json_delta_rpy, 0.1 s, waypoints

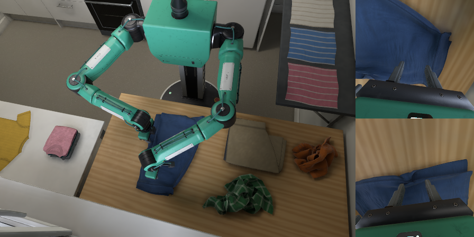R 541 -89 855, 0 0 -100, -100 0 0, 52. L 714 0 852, 0 1 -100, 100 -1 0, 53. Base. Camera 915 263 1984, -40 -18 -90, -23 97 -9

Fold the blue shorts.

{"right": {"position": {"x": 87.9, "y": -13.7, "z": 4.3}, "rotation": {"roll": 0.1, "pitch": 0.1, "yaw": -0.1}}, "left": {"position": {"x": 24.7, "y": 37.1, "z": 4.5}, "rotation": {"roll": 0.1, "pitch": -0.5, "yaw": -0.4}}, "base": {"forward": -0.1, "left": 0.6, "turn_left": 0.0}}
